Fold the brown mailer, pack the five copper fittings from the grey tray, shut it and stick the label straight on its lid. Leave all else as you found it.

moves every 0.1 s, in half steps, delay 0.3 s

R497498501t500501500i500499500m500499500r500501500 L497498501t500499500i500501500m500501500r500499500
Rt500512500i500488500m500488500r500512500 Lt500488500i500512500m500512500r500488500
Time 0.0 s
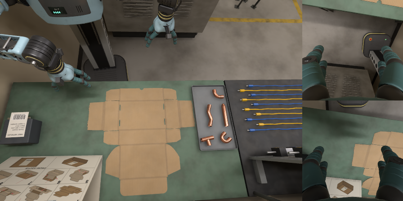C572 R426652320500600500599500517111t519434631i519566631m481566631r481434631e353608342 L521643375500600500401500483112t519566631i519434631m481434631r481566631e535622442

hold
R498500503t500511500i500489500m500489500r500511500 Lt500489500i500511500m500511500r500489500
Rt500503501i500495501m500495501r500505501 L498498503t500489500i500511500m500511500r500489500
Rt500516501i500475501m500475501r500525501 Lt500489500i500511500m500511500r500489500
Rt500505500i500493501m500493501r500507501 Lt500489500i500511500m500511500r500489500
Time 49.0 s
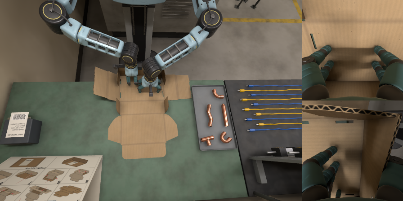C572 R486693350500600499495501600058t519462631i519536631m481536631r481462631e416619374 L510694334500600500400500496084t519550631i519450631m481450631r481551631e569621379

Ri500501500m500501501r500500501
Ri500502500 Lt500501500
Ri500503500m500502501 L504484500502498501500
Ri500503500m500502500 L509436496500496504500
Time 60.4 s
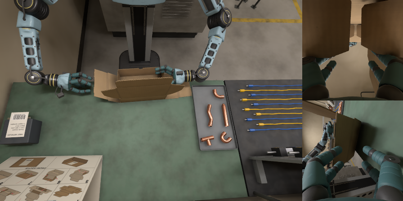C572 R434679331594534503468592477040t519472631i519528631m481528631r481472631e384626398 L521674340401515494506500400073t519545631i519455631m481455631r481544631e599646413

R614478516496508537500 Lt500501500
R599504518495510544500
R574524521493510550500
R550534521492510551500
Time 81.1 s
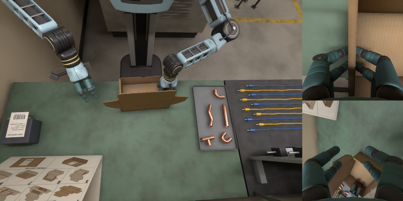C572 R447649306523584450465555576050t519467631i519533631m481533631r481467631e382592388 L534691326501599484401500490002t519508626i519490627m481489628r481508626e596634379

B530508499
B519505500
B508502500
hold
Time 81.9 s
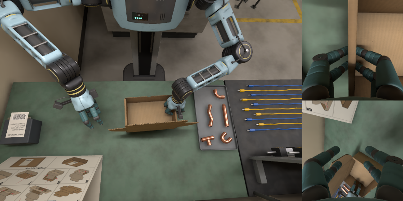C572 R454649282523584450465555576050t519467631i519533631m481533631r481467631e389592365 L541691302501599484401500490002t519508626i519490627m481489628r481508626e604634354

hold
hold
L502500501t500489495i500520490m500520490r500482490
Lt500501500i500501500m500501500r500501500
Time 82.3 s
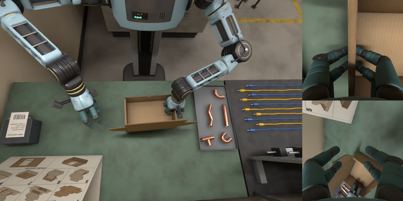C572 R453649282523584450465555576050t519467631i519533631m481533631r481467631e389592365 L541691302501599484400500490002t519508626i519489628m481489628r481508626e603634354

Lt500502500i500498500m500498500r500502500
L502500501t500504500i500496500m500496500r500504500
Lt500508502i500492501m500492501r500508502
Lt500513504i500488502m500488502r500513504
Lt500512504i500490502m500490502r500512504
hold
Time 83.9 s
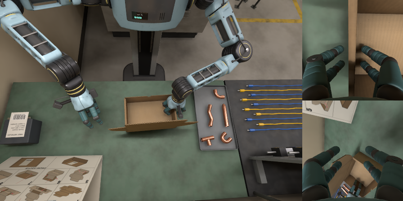C572 R453649282523584450465555576050t519467631i519533631m481533631r481467631e389592365 L541688302501599485401500490034t519525631i519475631m481475631r481525631e604633354

L514446499518500501500
L537470501518500501500
L543498503516500500500
L531518503
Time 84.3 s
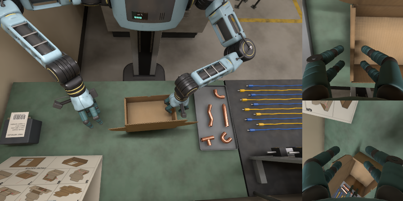C572 R453649282523584450465555576050t519467631i519533631m481533631r481467631e389592365 L541676302501600490401500490034t519525631i519475631m481475631r481525631e603629352

L513522501
L503516502
Lt500501501
Lr500501501
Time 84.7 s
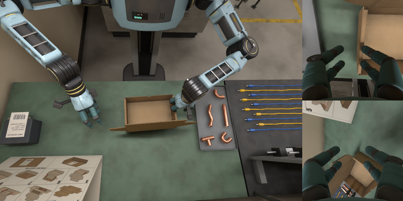C572 R454649282523584450465555576050t519467631i519533631m481533631r481467631e389592365 L547674303500600500400500490034t519525631i519475631m481475631r481525631e605627352

hold
hold
Lr500502501
Rt500503500i500496500m500496500r500504500 L518492509t500502501
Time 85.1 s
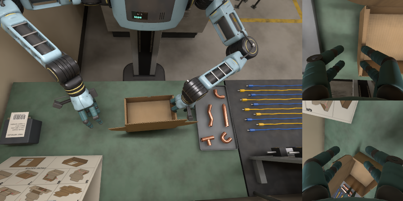C572 R453649282523584450465555576050t519467631i519533631m481533631r481467631e389592365 L547675302500600500400500490034t519524631i519475631m481475631r481525630e605628352

Rt500508499i500488498m500488498r500512498 L551462520501502498500
Rt500504499i500494499m500494499r500506499 L593450528
R501496505t500499500i500502500m500502500r500498500 L629460530500504500500t500499499r500499500
Rm500506501r500494501 L650482519500504500500
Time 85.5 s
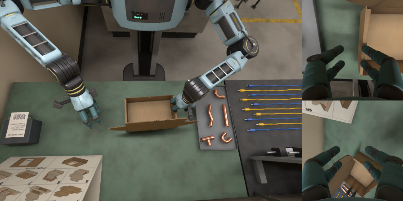C572 R453649282523584450465555576047t519468631i519532631m481531631r481469631e389592365 L549674303500600500400500490035t519526632i519475631m481475631r481526631e606627353

Ri500505501 L660498499500504500500
L661508481501504498500
L659510470501504498500
R499500502 L656512466
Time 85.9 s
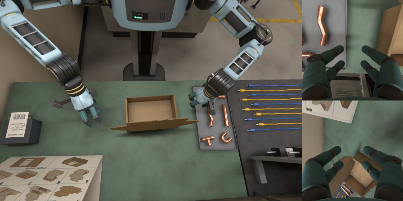C572 R454649282523584450465555576044t519469631i519530630m481530631r481470631e389592365 L572668307499600499400499493035t519526631i519475631m481475631r481526632e619622364

R500500504 L657512465499504497500
L629510473
L577504486
hold
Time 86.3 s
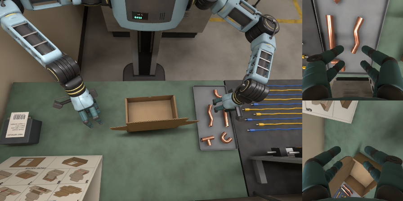C572 R453649282523584450465555576046t519469631i519532631m481531631r481469631e389592365 L600670301499600501400499495035t519525631i519475631m481475631r481526632e625619373

hold
hold
hold
L499500502
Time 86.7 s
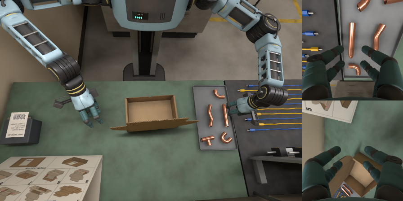C572 R454649283523584450465555576046t519469631i519532631m481531631r481469631e389592365 L614671298500600500400500496035t519525631i519475631m481475631r481526632e626618374

hold
R497498505
hold
L500498504
hold
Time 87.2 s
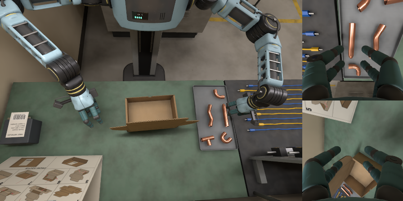C572 R454649283523584450465555576046t519469631i519532631m481531631r481469631e389592365 L614671298500600500400500496035t519525631i519475631m481475631r481526631e626618374

hold
hold
L497532501493500500500i500501499r500498499
L497564501486500501500t500495499i500509498m500508498r500490497
L498588503486500501500t499500500i500501500m500501500r500498500
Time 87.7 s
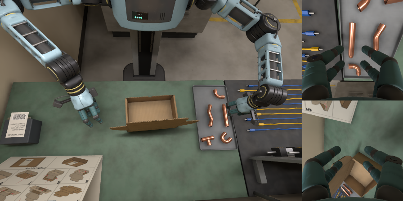C572 R453649283523584450465555576046t519469631i519532631m481531631r481469631e389592366 L614671298500600500400500496035t519525631i519475631m481475631r481526631e626618374

L500588504488500500500t500492498i500512497m500512497r500488497
L499576502t500501501i500497501m500498501r500503501
L499558502r500504501
L499534502
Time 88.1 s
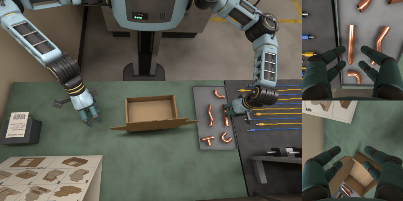C572 R453649283523584450465555576046t519469631i519532631m481531631r481469631e389592366 L613681298500600494400500496028t519523630i519479630m481478630r481520630e626620376

hold
hold
hold
hold
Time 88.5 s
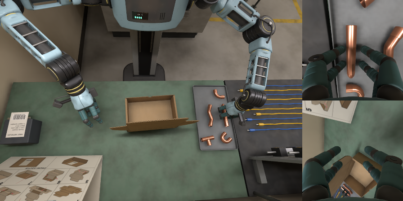C572 R453649283523584450465555576046t519469631i519532631m481531631r481469631e389592366 L613692297500600492400500496030t519523631i519478631m481478631r481522631e626623377

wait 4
Lt500494500i500505500m500505500r500495500
hold
Li500505500r500495500
Lt500494500i500505500m500505500r500495500
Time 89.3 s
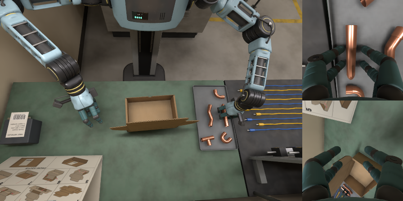C572 R453649283523584450465555576046t519469631i519532631m481531631r481469631e389592366 L613693298500600491400500496031t519524631i519476631m481477631r481524631e626624377

Lt500494500i500505500m500505500r500495500
Lt500494500i500505500m500505500r500495500
Lt500500499i500500499m500499500r500497500
L501498503t500495498i500507498m500507498r500494498
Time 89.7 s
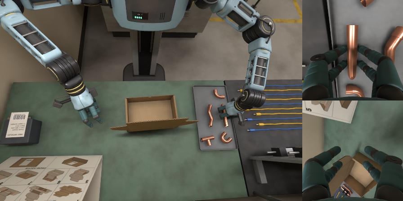C572 R453649283523584450465555576046t519469631i519532631m481531631r481469631e389592366 L613693298500600491400500496020t519517631i519481631m481481631r481518631e626624377

Lt500491496i500514495m500514495r500488495
Lt500488495i500519492m500519492r500484492
Li500518493m500517493r500484493
hold
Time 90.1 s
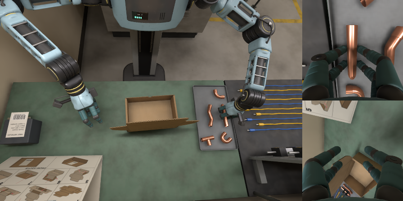C572 R453649283523584450465555576046t519469631i519532631m481531631r481469631e389592366 L613692298500600491400500496017t519515631i519482631m481482631r481516631e626624377

L496468502r500485494
L491416504500504500500i500517493
L464386509501516498500
R498498503 L420396519505536499500
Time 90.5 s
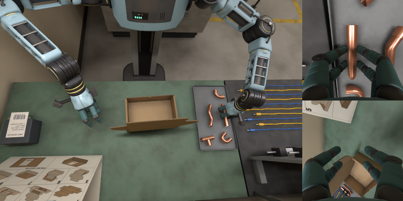C572 R453649283523584450465555576046t519469631i519532631m481531631r481469631e389592366 L614692298500600491400500496015t519514631i519483631m481484631r481515631e626623377

L382426529508554498500
L357450530508564498500
L347466528508568498500
L342474525507566500500
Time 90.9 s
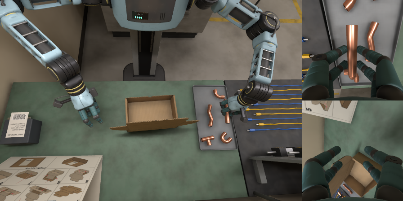C572 R453649283523584450465555576046t519469631i519532631m481531631r481469631e389592366 L605675300500600492400501510015t519514631i519483631m481484631r481515631e627619378

L340478520507560500500
L339482510503552502500e438514418
L339486503501544503500
L340490494498536503500
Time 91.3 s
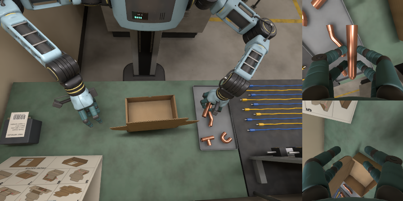C572 R453649283523584450465555576046t519469631i519532631m481531631r481469631e389592366 L578669305500600497413501548015t519514631i519483631m481484631r481515631e623621370

L341492488497532505500
L342492483496528507500
L352510478495526509500
L373536467493522507500
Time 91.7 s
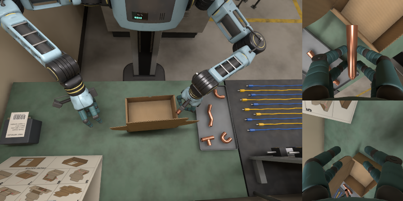C572 R453649283523584450465555576046t519469631i519532631m481531631r481469631e389592366 L549667304498600498429500570015t519514631i519483631m481484631r481515631e611623355

L414574457494518506500
L465606450
L500614458
L513600475
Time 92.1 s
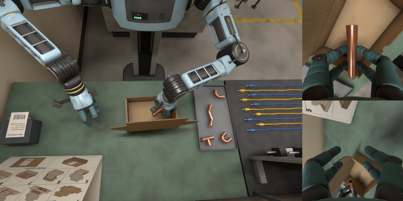C572 R453649283523584450465555576046t519469631i519532631m481531631r481469631e389592366 L523671299494600496440500580015t519514631i519483631m481484631r481515631e592625344

L511568490
L505536499
hold
hold
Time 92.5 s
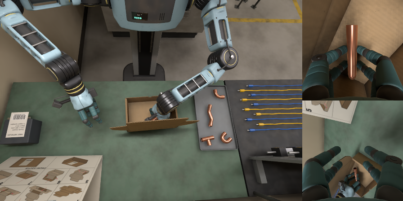C572 R453649283523584450465555576046t519469631i519532631m481531631r481469631e389592366 L521690292493600496443500582015t519514631i519483631m481484631r481515631e584631343

hold
hold
hold
hold
L503498502t500490497m500517493
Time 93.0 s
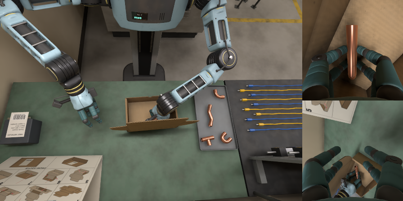C572 R453649283523584450465555576046t519469631i519532631m481531631r481469631e389592366 L521692292493600495443500582015t519514631i519483631m481484631r481515631e584633344

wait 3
Lt500492497i500514495m500513495r500489496
Lt500497499i500505499m500505499r500496499
Lt500501500i500499500m500499500r500501500
Lt500503500i500497500m500497500r500503500
Lt500505500i500495500m500495500r500505500
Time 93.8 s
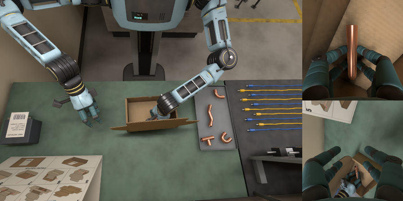C572 R453649283523584450465555576046t519469631i519532631m481531631r481469631e389592366 L522692292493600495443500582015t519515631i519483631m481484631r481515631e585633344

Lt500516499i500486499m500486499r500515499
Lt500513500i500489500m500489500r500512500
Lt500509500i500491500
Lt500502500i500496500
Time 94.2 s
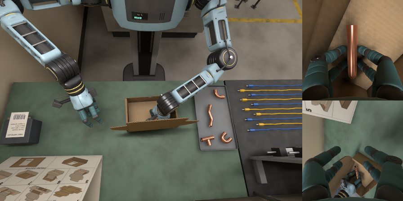C572 R453649283523584450465555576046t519469631i519532631m481531631r481469631e389592366 L522692292493600495443500582023t519519631i519479631m481480631r481519631e585633344

hold
L501490503i500498499
L496446514
L493398526500498500500i500500499
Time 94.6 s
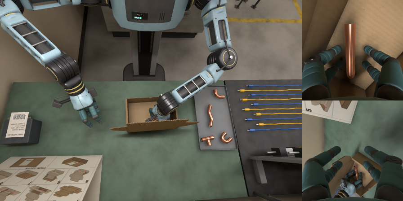C572 R453649283523584450465555576046t519469631i519532631m481531631r481469631e389592366 L522692292493600495443500582044t519530631i519470631m481470631r481529631e585633344

L502370543500490500500i500501500
L522372553503476499500
L570412550505450499500i500502501
L614454539508426498500e581494540
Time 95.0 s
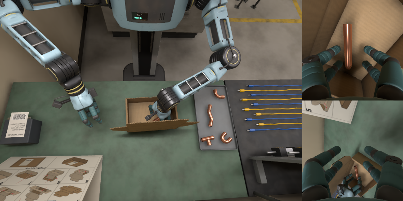C572 R453649283523584450465555576046t519469631i519532631m481531631r481469631e389592366 L521681295493600494442501581045t519530631i519469630m481470631r481530631e586630343

L644486529509410496500e591506558
L652498523509406496500e588500563
L646504514509404496500e577494561
L632504503509404496500e561494554
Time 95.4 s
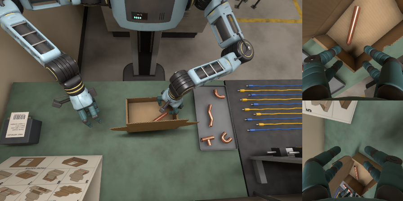C572 R453649283523584450465555576046t519469631i519532631m481531631r481469631e389592366 L534667302495600494419499558043t519530631i519470631m481470631r481530631e597625346

L611504488507404497500
L594506473505406499500
L579506459504406498500
L566506449503406499500
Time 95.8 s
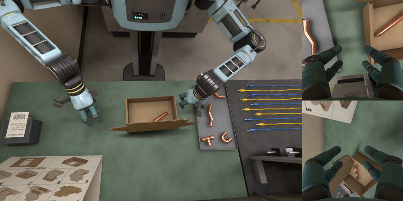C572 R453649283523584450465555576046t519469631i519532631m481531631r481469631e389592366 L559667304498600498400498502043t519530631i519471631m481470631r481530631e612625358

L555504440501406498500
L546504432499406497500
L538506427499406497500
L532506424498406499500
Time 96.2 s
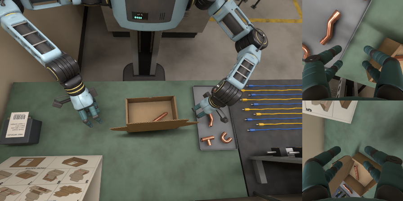C572 R453649283523584450465555576046t519469631i519532631m481531631r481469631e389592366 L573668296499600500416499446043t519530631i519471631m481470631r481530631e615624360

L531506423498406499500
L530506420497406498500
L530506420498406496500
L528504428498410496500
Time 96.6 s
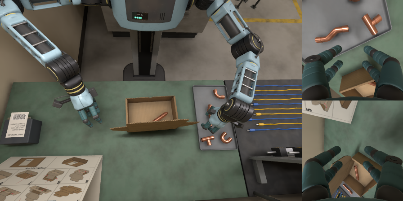C572 R453649283523584450465555576046t519469631i519532631m481531631r481469631e389592366 L580670282499600501461501408043t519530631i519471631m481470631r481530631e609624354

L517502452497438498500
L508500479497470498500
hold
hold
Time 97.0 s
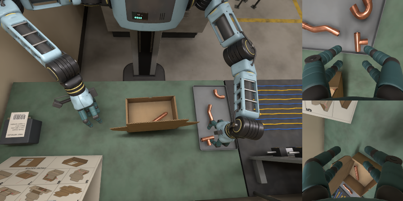C572 R453649283523584450465555576046t519469631i519532631m481531631r481469631e389592366 L585671268499600501517501401043t519530631i519471631m481470631r481530631e596621345

hold
hold
hold
L499498502
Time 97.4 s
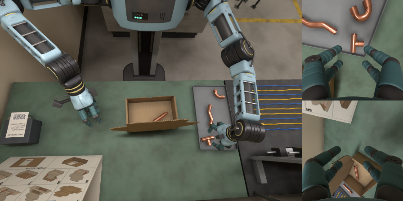C572 R453649283523584450465555576046t519469631i519532631m481531631r481469631e389592366 L586671266500600500524500403043t519530631i519471631m481470631r481530631e593620343

L499498502
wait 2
L502532501
L501566498
L501590498
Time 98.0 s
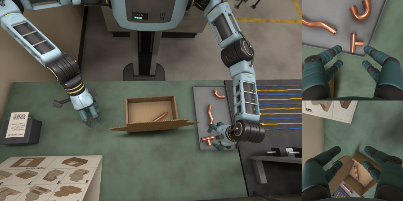C572 R453649283523584450465555576046t519469631i519532631m481531631r481469631e389592366 L586671266500600500524500403043t519530631i519471631m481470631r481530631e593620343

L503590499
L502576501
L501558503496500500500
L500534504
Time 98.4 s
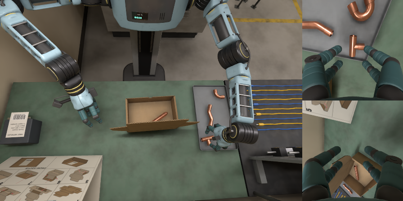C572 R453649283523584450465555576046t519469631i519532631m481531631r481469631e389592366 L586681265500600500524500403043t519530631i519471631m481470631r481530631e590622342

hold
hold
hold
hold
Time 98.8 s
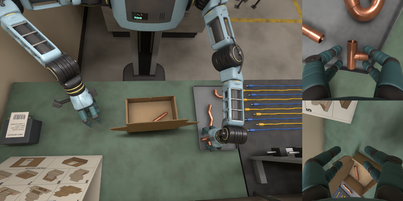C572 R453649283523584450465555576046t519469631i519532631m481531631r481469631e389592366 L586692265500600499524499403043t519530631i519471631m481470631r481530631e587626342

hold
hold
hold
L501496505
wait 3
